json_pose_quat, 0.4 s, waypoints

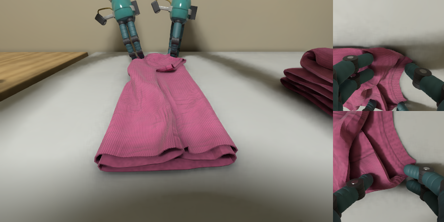R 663 -21 20, -6 15 -99, 100 -7 -7, 42, tips 0 -29 146, 12 28 147, -12 32 146. L 657 90 21, -11 -26 -96, 99 5 -13, 41, tips 0 30 145, 12 -28 147, -12 -27 147. Base. Head 0 34. Camera 183 0 124, 83 0 -56, 0 -100 0
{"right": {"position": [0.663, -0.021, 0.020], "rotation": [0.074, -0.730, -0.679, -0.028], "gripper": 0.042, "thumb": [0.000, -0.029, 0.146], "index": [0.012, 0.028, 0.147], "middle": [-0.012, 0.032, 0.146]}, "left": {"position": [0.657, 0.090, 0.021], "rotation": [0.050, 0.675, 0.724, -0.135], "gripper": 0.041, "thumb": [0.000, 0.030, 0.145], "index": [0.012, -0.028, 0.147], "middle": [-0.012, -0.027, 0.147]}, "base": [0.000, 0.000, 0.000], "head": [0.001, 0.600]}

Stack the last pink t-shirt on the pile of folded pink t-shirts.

{"right": {"position": [0.659, -0.022, 0.015], "rotation": [0.077, -0.730, -0.678, -0.030], "gripper": 0.028, "thumb": [0.000, -0.021, 0.146], "index": [0.012, 0.019, 0.147], "middle": [-0.012, 0.026, 0.147]}, "left": {"position": [0.652, 0.090, 0.016], "rotation": [0.037, 0.675, 0.722, -0.146], "gripper": 0.028, "thumb": [0.000, 0.024, 0.145], "index": [0.012, -0.020, 0.147], "middle": [-0.012, -0.020, 0.147]}, "base": [0.001, 0.000, 0.000], "head": [0.001, 0.594]}
